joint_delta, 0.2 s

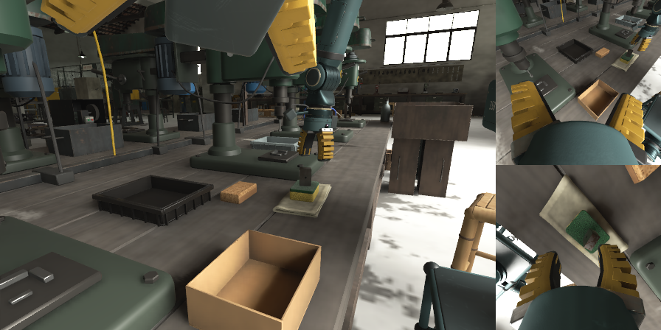R joints -15 61 -26 106 27 15 99, 527 -157 133, 5 7 -100, 84 -55 0, 54. L joints 51 30 -3 112 68 62 16, 456 422 328, 67 -62 -41, -72 -67 -17, 87. Torso joints 83. Camera 339 575 292, 46 -86 -24, -88 -47 -2

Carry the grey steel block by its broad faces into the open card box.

R665444660555550367465493 L500499500501501499499501
